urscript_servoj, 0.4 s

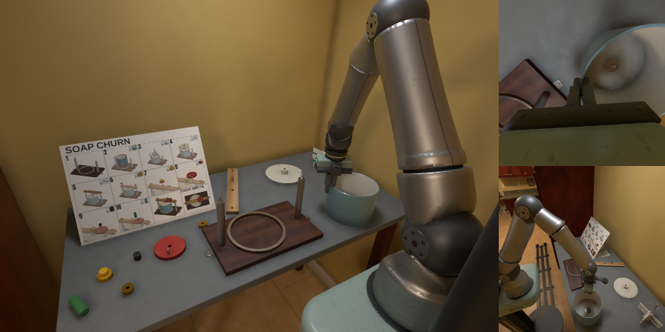R joints 11 30 -13 118 13 33 -3, 451 -169 895, 0 0 -100, -50 -87 0, 4. Torso joints 539. Camera -114 441 1401, 78 -41 -47, -46 -89 1
servoj([0.1956, 0.5244, -0.2346, 2.0607, 0.2215, 0.5802, -0.0602])
rq_move(245)
set_torso([0.539])

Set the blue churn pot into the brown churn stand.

servoj([0.1892, 0.4983, -0.2423, 2.0589, 0.2122, 0.6074, -0.0543])
rq_move(253)
